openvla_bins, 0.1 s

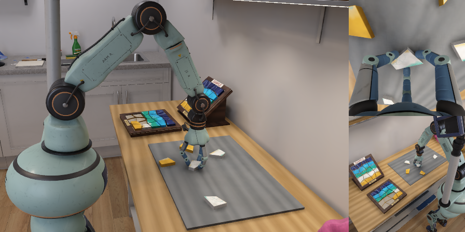R 84 182 1277, -2 93 36, 100 1 2, 42, tips 0 -28 147, 25 15 147, -26 15 147. Base. Camera 654, 1 -93 -36

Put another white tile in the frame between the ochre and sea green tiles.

128 128 128 128 128 128 44 128 130 127 126 127 127 131 127 127 128 128 128
